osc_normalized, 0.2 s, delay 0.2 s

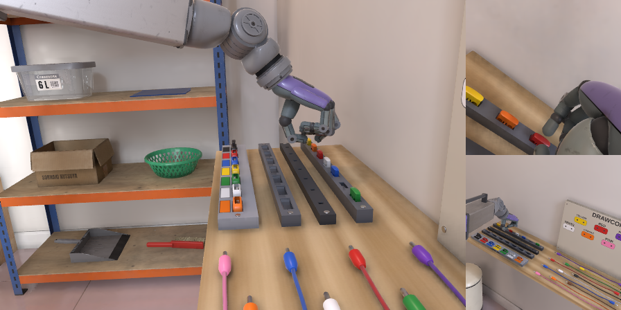R 732 413 39, 2 0 -100, 99 16 2, 0, tips 18 35 103, 19 62 104, 6 36 87, -8 32 78, -18 32 70. Base. Camera 740 -242 212, -22 94 -28, 98 21 -5

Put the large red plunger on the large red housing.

[0.004, 0.000, -0.059, 0.000, 0.000, 0.000, 1.00, 0.000, 0.000, 0.000, 0.000, 0.000, 0.000, 0.000, 0.000, 0.000, 0.000, 0.000, 0.000, 0.000, 0.000, 0.000, 0.000, 0.000, 0.000]
